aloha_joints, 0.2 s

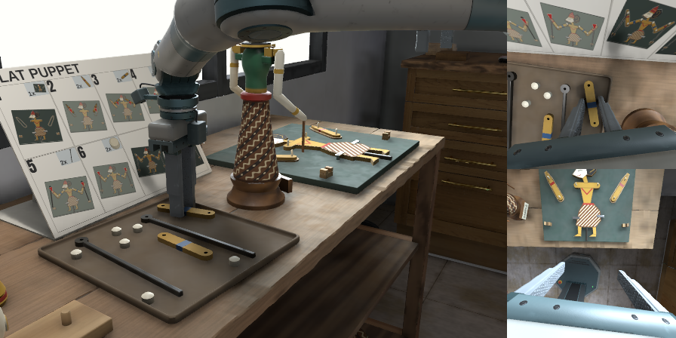R joints 106 33 -79 129 -67 96 -82, 416 -112 286, 0 0 -100, 0 -100 0, 128. L joints 94 56 -112 86 93 -71 49, 635 445 19, 0 0 -100, 33 -94 0, 33. Torso joints 618. Base. Camera -14 1011 365, 62 -73 -31, -76 -65 0
[1.634, 0.969, -1.955, 1.509, 1.626, -1.236, 0.862, 0.26, 1.859, 0.579, -1.381, 2.246, -1.165, 1.684, -1.428, 1.00, 0.618, 0.000, 0.000, 0.000]

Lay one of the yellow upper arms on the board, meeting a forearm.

[1.634, 0.970, -1.955, 1.508, 1.628, -1.237, 0.860, 0.00, 1.859, 0.579, -1.381, 2.246, -1.165, 1.684, -1.428, 1.00, 0.618, 0.000, 0.000, 0.000]
